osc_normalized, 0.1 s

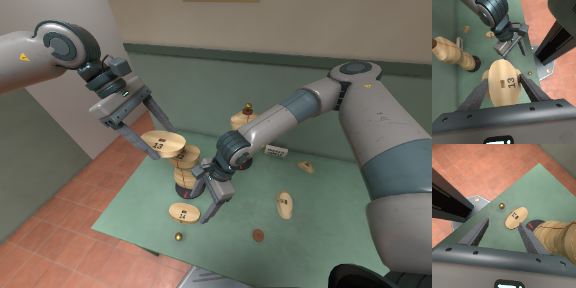R 342 31 168, -15 41 -90, 94 35 0, 86. L 452 116 370, -10 -43 -90, -93 36 -7, 89. Base. Camera 136 -6 669, 70 -6 -71, -9 -100 0

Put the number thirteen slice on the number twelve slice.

[0.002, -0.003, -0.001, 0.000, 0.000, 0.000, -0.34, 0.087, -0.054, -0.009, 0.000, 0.000, 0.000, -0.32, 0.000, 0.000, 0.000]
